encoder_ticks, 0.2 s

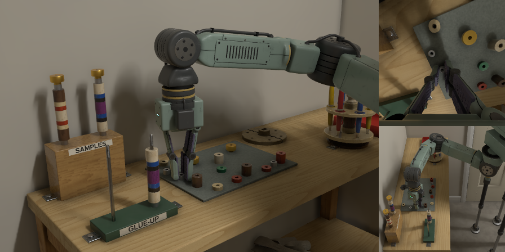R joints 54 98 -80 106 101 -97 -81, 700 0 27, 0 0 -100, -71 -71 0, 11. Torso joints 601. Camera 314 702 374, 44 -85 -30, -89 -45 -2
2664,3168,1143,3259,3200,939,1126,11,601

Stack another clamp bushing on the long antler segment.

2664,3168,1143,3259,3200,939,1126,0,601
